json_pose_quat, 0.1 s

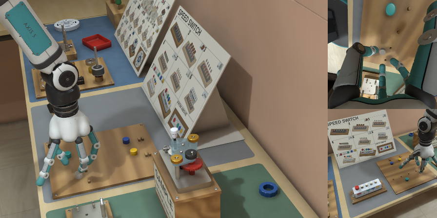R 475 113 855, 0 0 -100, 76 -65 0, 42, tips 0 -29 147, 113 -36 129, 17 24 147, -17 24 146, -110 -36 132. Camera 335 -1027 1642, 28 82 -50, 93 -35 -6
{"arm": {"position": [0.475, 0.113, 0.855], "rotation": [0.001, 0.910, 0.416, 0.002], "gripper": 0.042, "thumb": [0.000, -0.029, 0.147], "index": [0.113, -0.036, 0.129], "middle": [0.017, 0.024, 0.147], "ring": [-0.017, 0.024, 0.146], "little": [-0.110, -0.036, 0.132]}}

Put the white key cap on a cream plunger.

{"arm": {"position": [0.475, 0.114, 0.852], "rotation": [0.001, 0.912, 0.410, 0.002], "index": [0.112, -0.037, 0.130], "middle": [0.017, 0.023, 0.146], "little": [-0.113, -0.037, 0.129]}}
